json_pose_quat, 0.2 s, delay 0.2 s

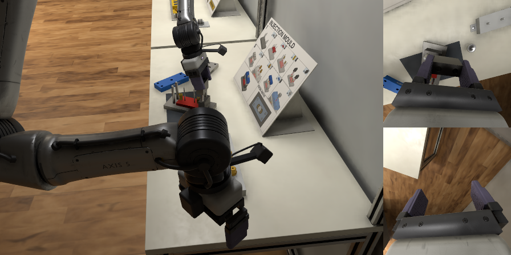R 308 -429 275, 8 4 -100, 71 -70 3, 94. L 231 229 158, 29 -7 -95, -26 -97 0, 56. Base. Camera 327 -777 738, -11 78 -61, 99 11 -4
{"right": {"position": [0.308, -0.429, 0.275], "rotation": [0.003, -0.921, -0.386, -0.047], "gripper": 0.094}, "left": {"position": [0.231, 0.229, 0.158], "rotation": [0.018, 0.980, -0.130, 0.149], "gripper": 0.056}, "base": [0.000, 0.000, 0.000]}

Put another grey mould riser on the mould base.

{"left": {"position": [0.151, 0.285, 0.167], "rotation": [0.019, 0.977, -0.151, 0.147], "gripper": 0.046}}
